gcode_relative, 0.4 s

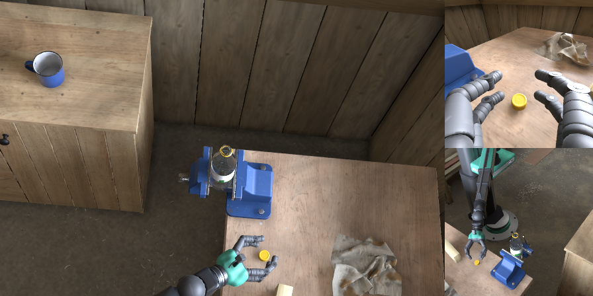R 625 -789 939, 55 -76 -33, -81 -59 0, 47, tips 18 -31 147, 18 31 147, -18 32 146, -18 -31 147. Camera 121 -580 2679, 42 -4 -91, 7 -99 7

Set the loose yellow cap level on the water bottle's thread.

G91 G1 X7.1 Y-7.7 Z-24.2 A4.9 B3.4 C0.1 S33.8
M100 (thumb) 0.0 3.4 -0.8
M100 (index) 0.0 -3.9 -0.8
M100 (middle) 0.0 -3.9 -0.7
M100 (ring) 0.0 3.9 -0.8
